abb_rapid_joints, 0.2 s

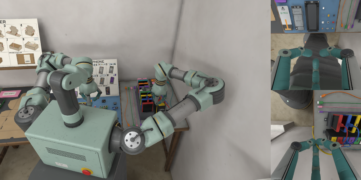R joints 122 51 -121 114 -101 93 -142, 440 -273 256, -1 1 -100, 99 -17 -1, 2, tips 0 -9 147, 8 4 146, -9 5 146. L joints 97 24 -69 135 -115 129 26, 303 83 310, 0 0 -100, 74 -67 0, 22, tips 0 19 133, 16 -10 133, -16 -9 133. Torso joints 422. Base. Camera -322 -294 1002, 74 15 -66, 22 -98 2
T_ROB_R: MoveAbsJ [122.0,51.0,-120.9,114.4,-101.3,92.7,-141.8], vmax, fine, tool0;
T_ROB_R: g_MoveTo 2.3;
T_ROB_R: Set_thumb [0.0,-8.5,146.7];
T_ROB_R: Set_index [7.6,4.5,146.5];
T_ROB_R: Set_middle [-8.8,4.9,146.2];
T_ROB_L: MoveAbsJ [96.7,24.1,-68.6,134.6,-114.7,128.7,25.8], vmax, fine, tool0;
T_ROB_L: g_MoveTo 21.8;
T_ROB_L: Set_thumb [0.0,19.1,132.6];
T_ROB_L: Set_index [16.3,-9.6,132.6];
T_ROB_L: Set_middle [-16.1,-9.4,132.9];
Set_torso [422.1];
Set_base [0.0,0.0,0.0];

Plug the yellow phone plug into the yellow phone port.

T_ROB_R: MoveAbsJ [122.0,50.5,-120.6,113.6,-100.9,93.0,-141.1], vmax, fine, tool0;
T_ROB_R: g_MoveTo 0.0;
T_ROB_R: Set_thumb [0.0,-8.4,146.7];
T_ROB_R: Set_index [6.1,3.5,145.5];
T_ROB_R: Set_middle [-7.2,4.0,145.3];
T_ROB_L: g_MoveTo 21.6;
T_ROB_L: Set_index [16.4,-9.6,132.5];
T_ROB_L: Set_middle [-16.2,-9.4,132.8];
Set_base [0.1,0.0,0.0];
